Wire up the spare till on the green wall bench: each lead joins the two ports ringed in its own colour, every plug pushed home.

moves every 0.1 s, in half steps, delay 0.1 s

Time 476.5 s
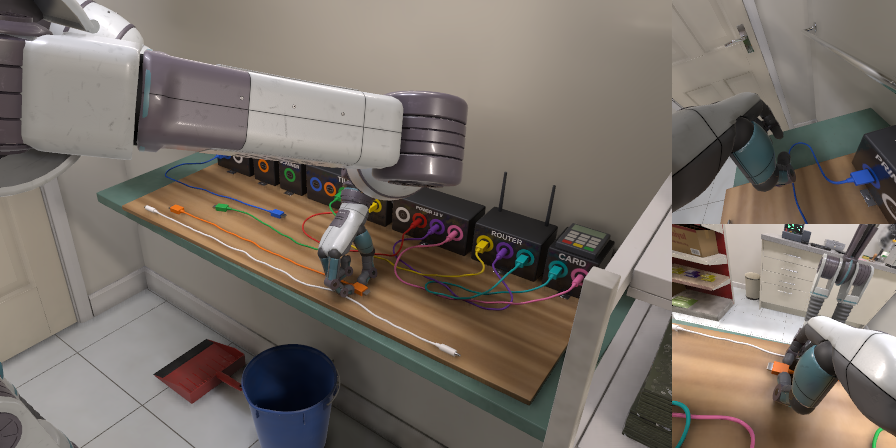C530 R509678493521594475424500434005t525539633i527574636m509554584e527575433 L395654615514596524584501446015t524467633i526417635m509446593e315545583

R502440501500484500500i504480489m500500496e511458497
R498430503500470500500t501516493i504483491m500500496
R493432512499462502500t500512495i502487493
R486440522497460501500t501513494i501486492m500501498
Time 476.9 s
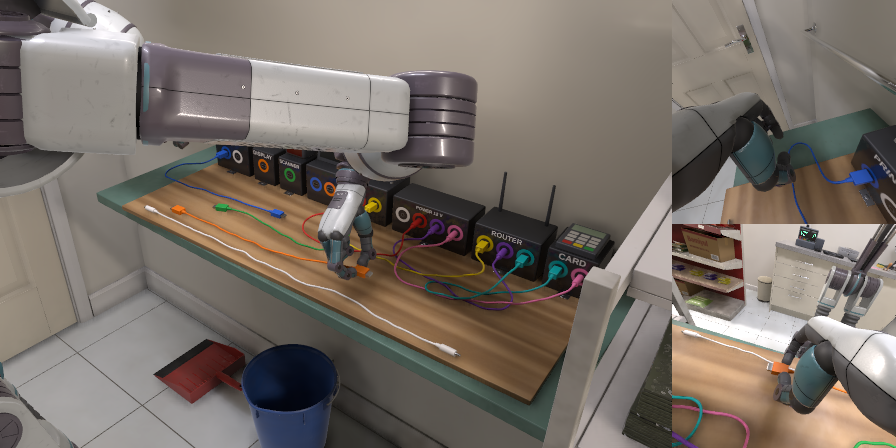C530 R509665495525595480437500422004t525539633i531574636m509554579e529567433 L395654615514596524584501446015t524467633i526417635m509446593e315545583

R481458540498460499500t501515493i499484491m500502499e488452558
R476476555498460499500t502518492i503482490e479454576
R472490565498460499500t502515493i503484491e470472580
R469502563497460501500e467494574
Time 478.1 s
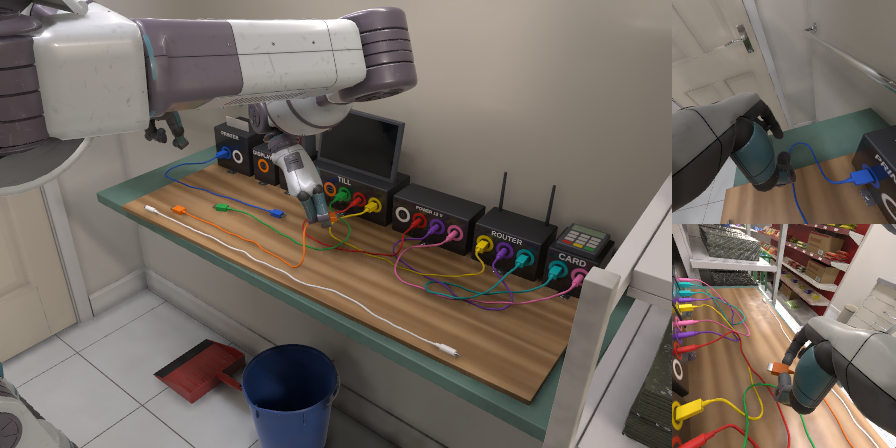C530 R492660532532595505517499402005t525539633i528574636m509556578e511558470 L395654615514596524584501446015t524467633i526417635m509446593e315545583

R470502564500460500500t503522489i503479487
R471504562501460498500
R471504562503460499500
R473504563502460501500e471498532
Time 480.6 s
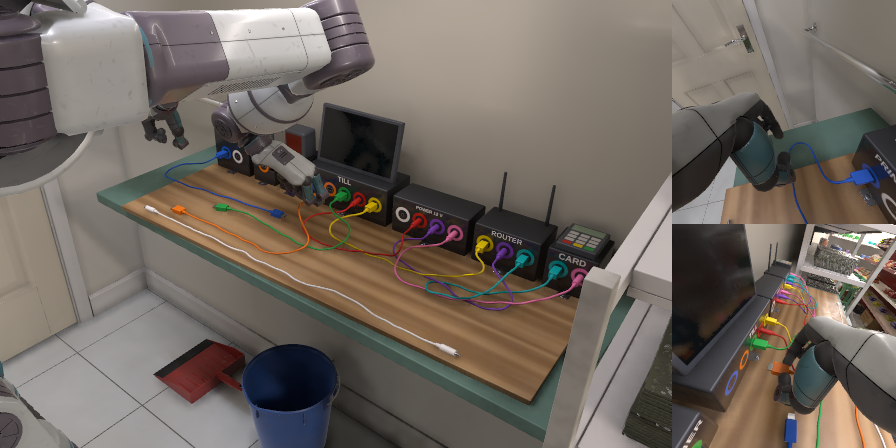C530 R484666562522594524574500432006t525539633i527574636m509556578e498558485 L395654615514596524584501446015t524467633i526417635m509446593e315545583

R519504523
R523504531497502501500
R523504528497502501500
R519502523
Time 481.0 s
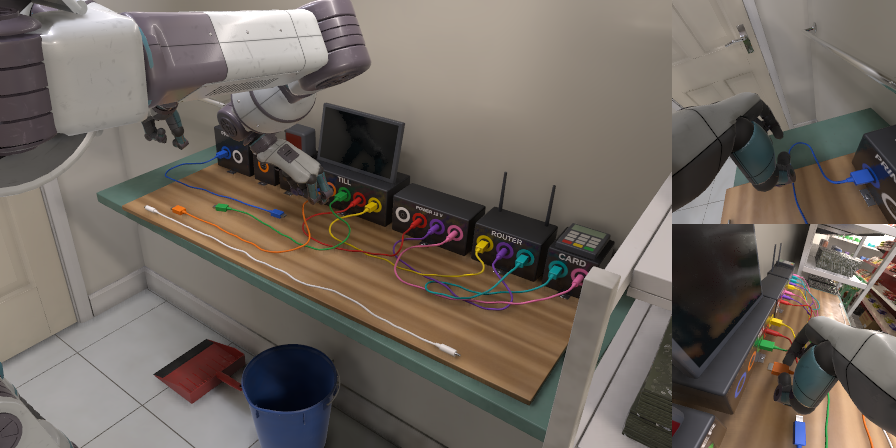C530 R488667566522595522573499432006t525539633i527574636m509556578e495559486 L395654615514596524584501446015t524467633i526417635m509446593e315545583

R515500518
R509498512
R506498509
hold
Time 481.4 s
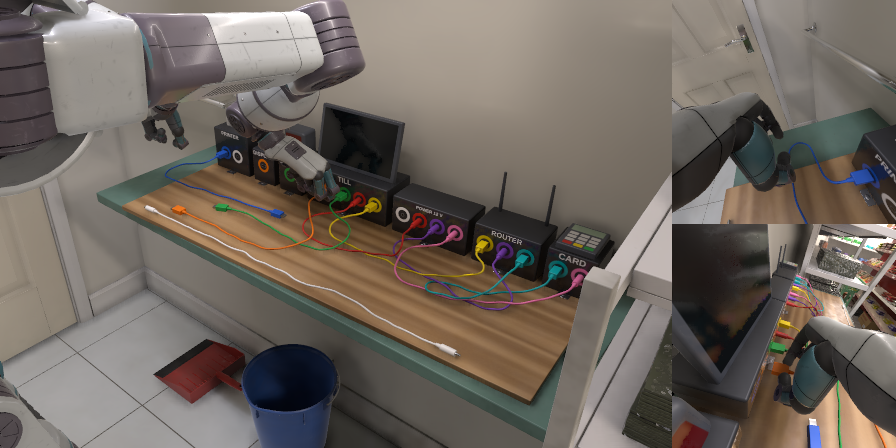C530 R490667569522595521573499432006t525539633i527574636m509556578e494560487 L395654615514596524584501446015t524467633i526417635m509446593e315545583

hold
hold
R501500498
R504500498
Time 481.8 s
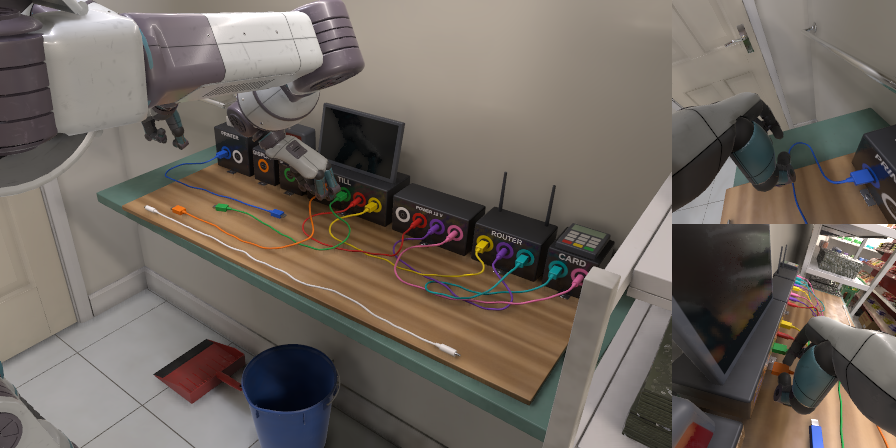C530 R491667570522595522573499432006t525539633i527574636m509556578e494560487 L395654615514596524584501446015t524467633i526417635m509446593e315545583

R503500499498500499500
R503500502
R502500504
R504500505
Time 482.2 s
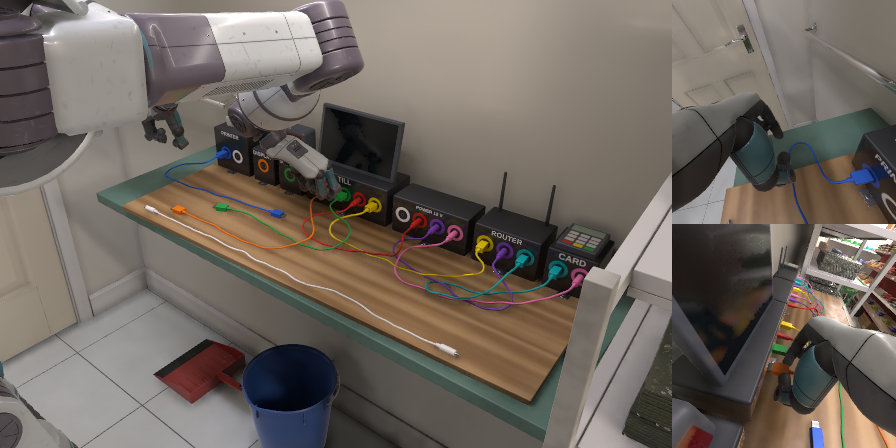C530 R491667570522595521573498432006t525539633i527574636m509556578e494560488 L395654615514596524584501446015t524467633i526417635m509446593e315545583

R505500508
R506500509t501512495m500499501
Rt502514494i503486493
R506502506t502516493i503484492
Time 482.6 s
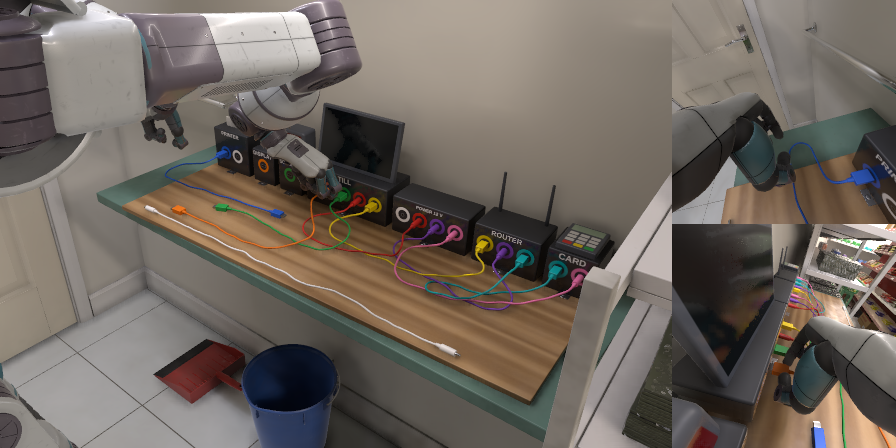C530 R492667570523595521573498432005t524539633i527574636m509556578e493560488 L395654615514596524584501446015t524467633i526417635m509446593e315545583

Rt503518492i504482490
Rt503520490i504481488
Rt503522489i503479487
hold
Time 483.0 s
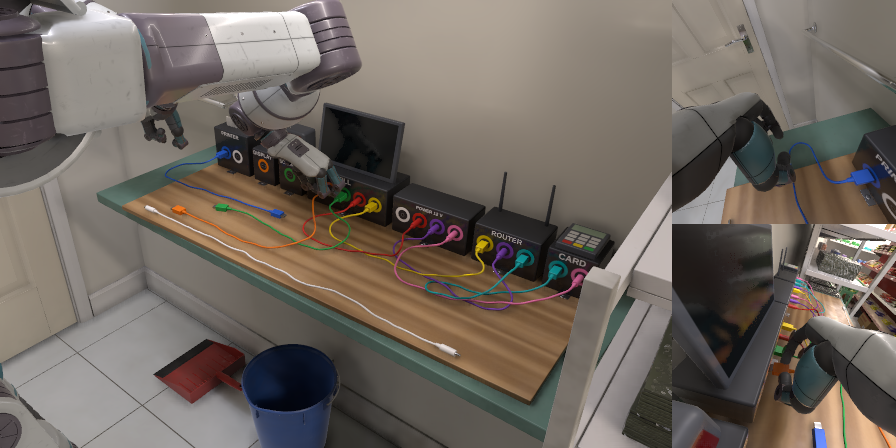C530 R492667571523595521573497432004t523540633i529574636m509555579e493560488 L395654615514596524584501446015t524467633i526417635m509446593e315545583

Ri502478487
R502506504502504501500t506524487i503475484
R503506507502510501500t506525486i503475483
R504506509499512502500
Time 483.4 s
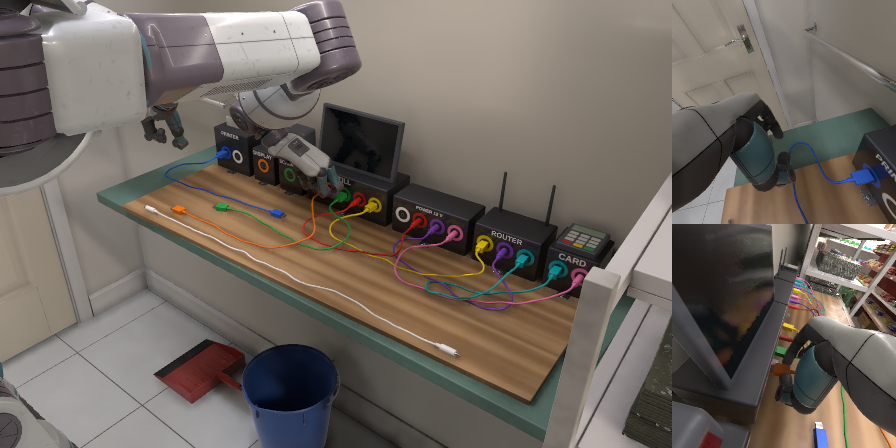C530 R492667571524595521571498430005t523540633i527574636m509555579e493560489 L395654615514596524584501446015t524467633i526417635m509446593e315545583

R509506512
R511506516
R515506518502500501500
R515506518t505525487i505474483
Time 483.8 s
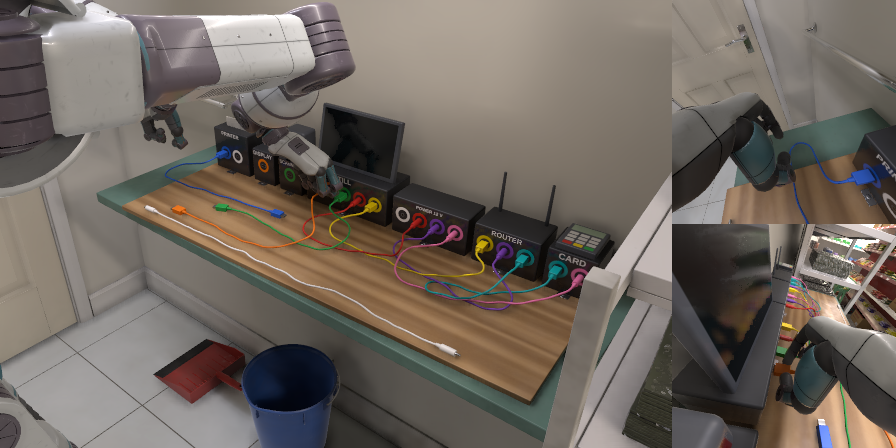C530 R493666572524595519569497427004t522540633i527574636m509555579e491562490 L394654615514596524584501446015t524467633i526417635m509446593e315545583

hold
R506508509
R503508502
R500508500
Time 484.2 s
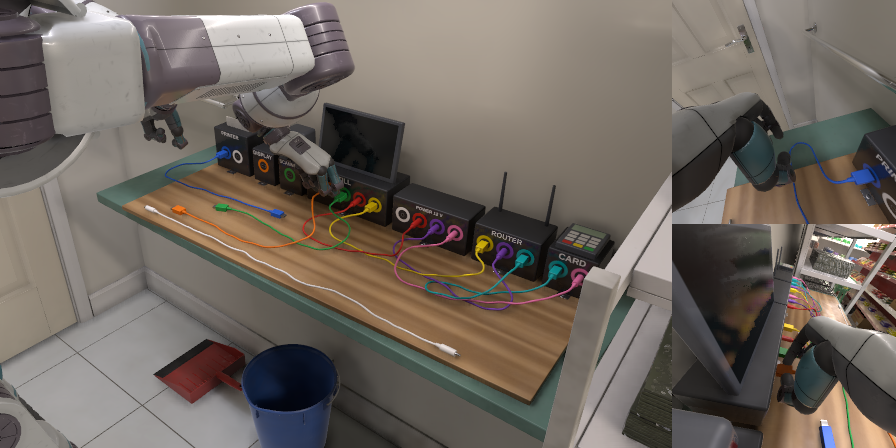C530 R493666572525595520569497427004t520540633i527574637m509555579e491561490 L395654615514596524584501446015t524467633i526417635m509446593e315545583

hold
hold
hold
R502506501t504516493i503483491
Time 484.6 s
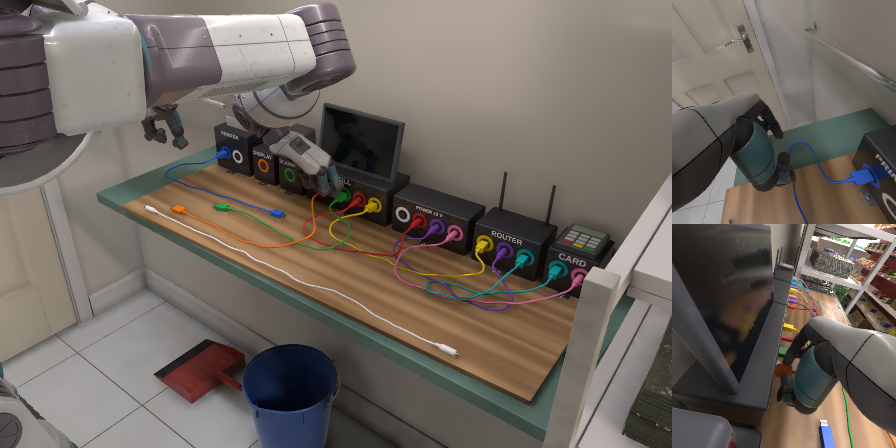C530 R493666572524595519569497427004t521540633i527574637m509555579e491561490 L395654615514596524584501446015t524467633i526417635m509446593e315545583

R502504501t500503499i500497499
R500504500t500499500i500501500
R498502499
R498502496t500499500i500501500
R496502495500500500500t500499500i500501500
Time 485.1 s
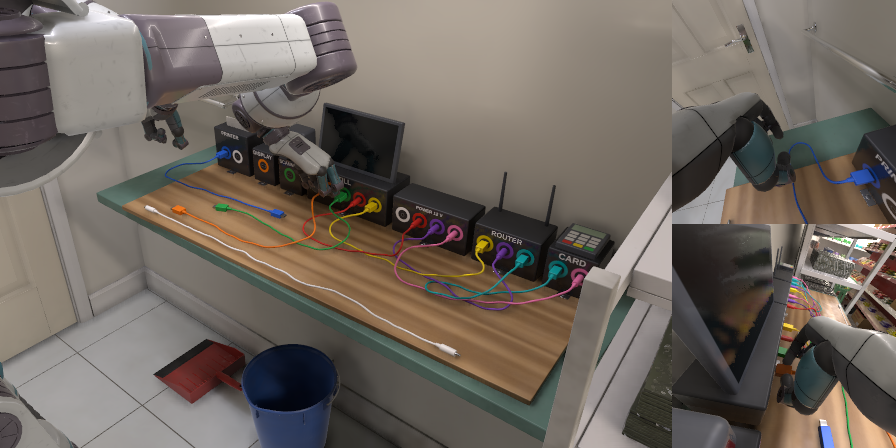C530 R493666572524595519569497427007t520539633i527576637m509555579e492561489 L395654615514596524584501446015t524467633i526417635m509446593e315545583

R492506490496500495500t500496500i499504500
R485512486491500488500t502493501i499509498m500499506
R482512484485500482500t503494500i498509498m500500507
R483508490483500478500t503498500i499505499m500500507e455528528
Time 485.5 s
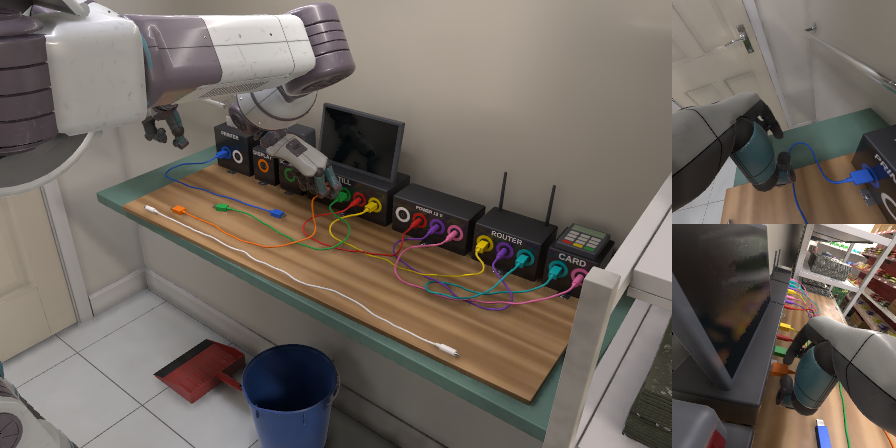C530 R491668569529594515568491428014t521534634i526581636m509555582e488563492 L395654615514596524584501446015t524467633i526417635m509446593e315545583

R489502495487500483500t502502500i500499500m500500508e467524520
R495504497
Rm500499505
Rm500500503
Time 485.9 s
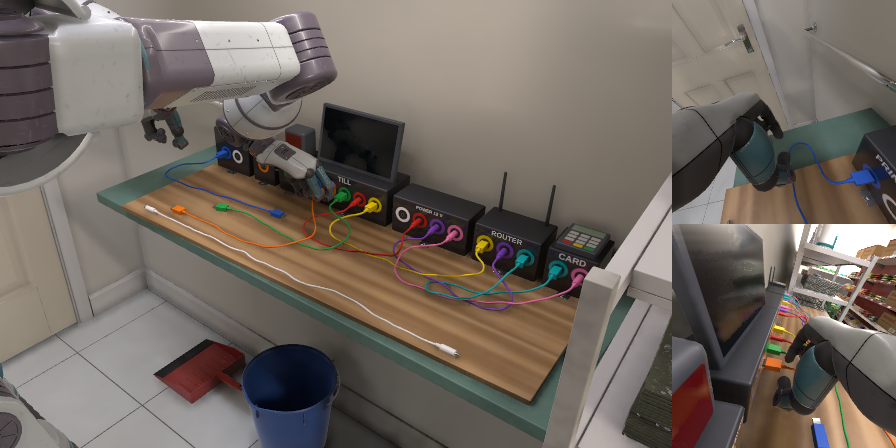C530 R489669568538592509567479429014t524534634i526582635m509554591e484566494 L395654615514596524584501446015t524467633i526417635m509446593e315545583

hold
hold
hold
R497500501
